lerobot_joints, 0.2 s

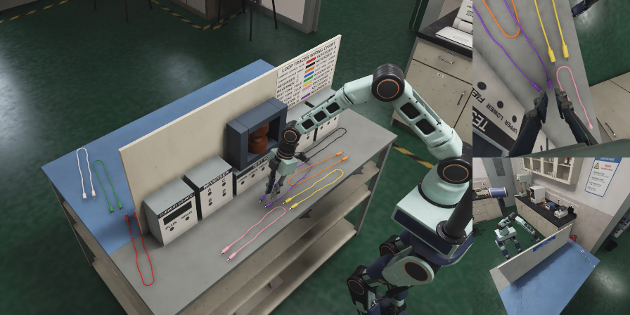R joints -25 45 11 94 7 33 -56, 489 359 902, 3 25 -97, -99 13 1, 20. Torso joints 400. Base. Camera -187 1140 2096, 53 -47 -70, -66 -75 0
{"j1.pos": -24.6, "j2.pos": 44.6, "j3.pos": 10.9, "j4.pos": 93.8, "j5.pos": 7.3, "j6.pos": 33.2, "j7.pos": -56.5, "grip.pos": 15, "t1.pos": 399.6, "forward.pos": 0.0, "left.pos": 0.0, "turn_left.pos": 0.0}

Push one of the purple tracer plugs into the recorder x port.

{"j1.pos": -24.4, "j2.pos": 45.5, "j3.pos": 11.4, "j4.pos": 93.4, "j5.pos": 7.3, "j6.pos": 32.0, "j7.pos": -57.2, "grip.pos": 15, "t1.pos": 399.6, "forward.pos": 0.0, "left.pos": 0.0, "turn_left.pos": 0.0}
